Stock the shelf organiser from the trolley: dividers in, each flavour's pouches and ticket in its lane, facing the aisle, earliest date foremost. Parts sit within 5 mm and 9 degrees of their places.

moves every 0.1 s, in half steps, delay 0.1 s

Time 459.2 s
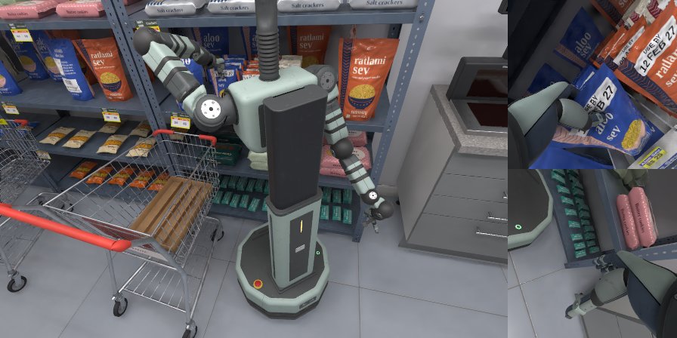C542 R614766442520597488485515598081t513490603i518589604m503590605r489590602e577677473 L452633571512596524468527409004t513472605i518456606m503455605r490461603e410563479

L502510499500510500500
L502514499500508500500
L504516499
L502514499500502500500
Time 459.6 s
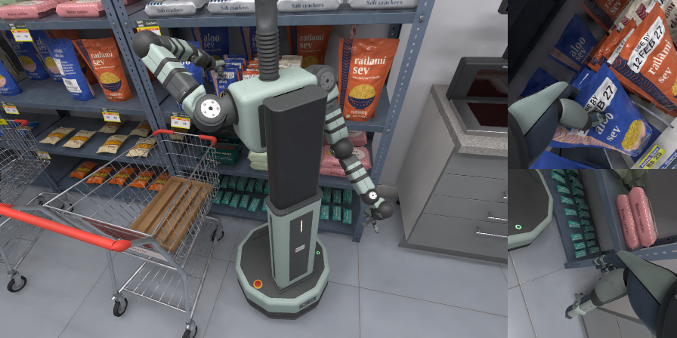C542 R614765442520597488485515598081t513490603i518589604m503590605r489590602e577677473 L453636571514596524462527412004t513472605i518456606m503455605r490461603e409566481

L500512500
L498510501
L498508504
L497504505
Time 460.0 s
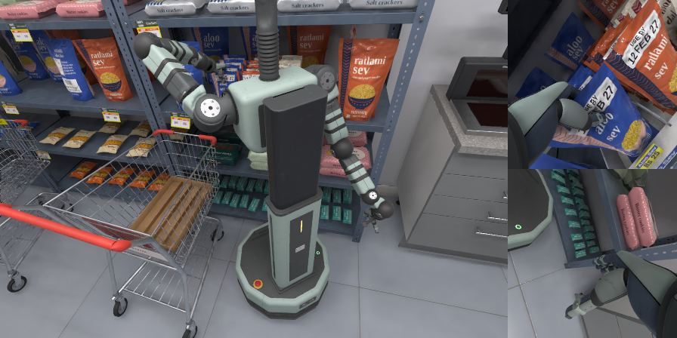C542 R614765442520597488485515598081t513490603i518589604m503590605r489590602e577677473 L452639571514596524461527412004t513472605i518456606m503455605r490461603e409567482

L495502507
L495500507
L497500505
L495500504
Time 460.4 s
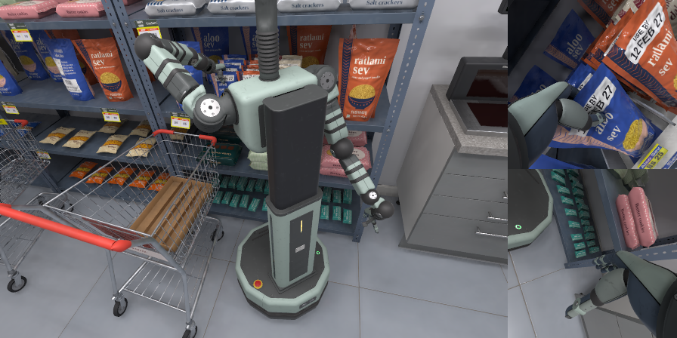C542 R614765442520597488485515598081t513490603i518589604m503590605r489590602e577677473 L452639573514596524461527412003t513472605i518456606m503455605r490461603e409568483

hold
hold
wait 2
L502498499
Lr500501500
